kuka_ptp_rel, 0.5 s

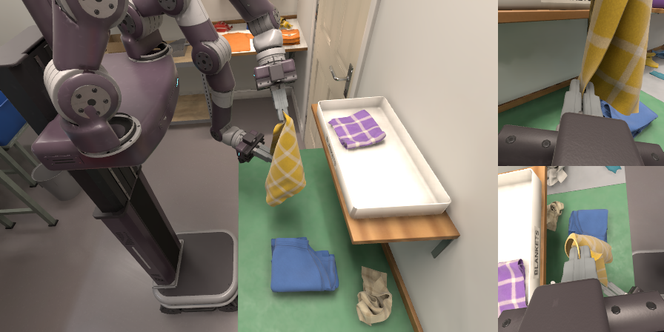R joints -36 29 26 88 138 -61 -31, 435 -81 1239, 15 -61 -77, -99 -13 -9, 2. L joints -23 67 77 46 -15 -96 -11, 420 -26 1030, 78 -62 -7, -62 -77 -15, 6. Torso joints 985. Base. Camera 371 -630 1653, -4 68 -73, 100 -2 -7

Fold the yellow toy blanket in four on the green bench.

R: PTP_REL {A1 -2.21, A2 -10.31, A3 10.24, A4 8.96, A5 -22.75, A6 13.36, A7 21.52}
R: GRIP(0.5)
L: PTP_REL {A1 16.00, A2 -14.66, A3 8.39, A4 11.69, A5 -15.47, A6 4.87, A7 -22.02}
L: GRIP(3.5)
